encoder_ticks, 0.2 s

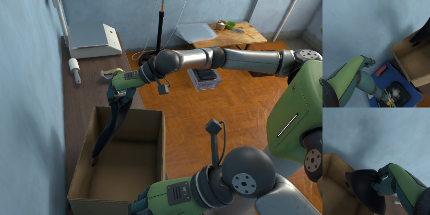R joints 82 -1 -61 69 37 -70 41, 682 150 370, 26 15 -96, 88 37 29, 0, tips 19 43 122, 22 59 124, 6 52 127, -12 49 121, -28 51 109. L joints 3 104 22 112 87 -81 46, 453 452 442, 0 0 -100, -94 -34 0, 96, tips 15 12 123, 21 -106 124, 4 -106 125, -13 -107 122, -28 -104 102. Camera 462 607 925, 10 -66 -74, -96 -25 9
2980,2031,1348,2836,2472,1249,2519,0,19,43,122,22,59,124,6,52,127,-12,49,121,-28,51,109,2077,3234,2303,3325,3032,1126,2574,96,15,12,123,21,-106,124,4,-106,125,-13,-107,122,-28,-104,102

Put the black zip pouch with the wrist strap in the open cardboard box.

2990,2020,1256,2751,2503,1339,2555,0,19,67,110,20,46,119,5,39,121,-12,49,121,-28,52,109,2077,3233,2303,3325,3032,1126,2574,96,15,12,123,21,-106,124,4,-106,125,-13,-107,122,-28,-104,102
